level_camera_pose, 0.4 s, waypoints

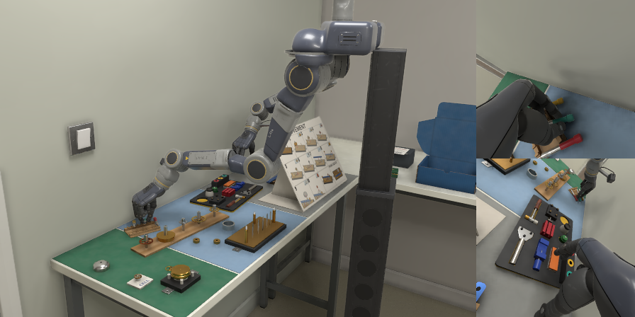R 39 577 1773, 0 100 0, -61 0 -80, 95, tips 15 -8 124, 24 102 125, 6 102 125, -10 40 66, -21 39 59. L -305 648 1367, -1 100 4, 94 0 33, 0, tips 15 -37 124, 16 -56 126, 6 -44 68, -9 -40 60, -21 -39 54. Base. Camera 666, 0 30 95, 100 -2 0
R510644693500600500439500420095t500500500i500500500m500500500r500500500l500500500 L424662592499600504594500533000t500500500i500500500m500500500r500500500l500500500 B500500500

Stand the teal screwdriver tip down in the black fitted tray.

R510644693500600500440500420095m500499500r500501499 L426652594499600504595500532000t501488496i502511496m500500496r500499497l500499497
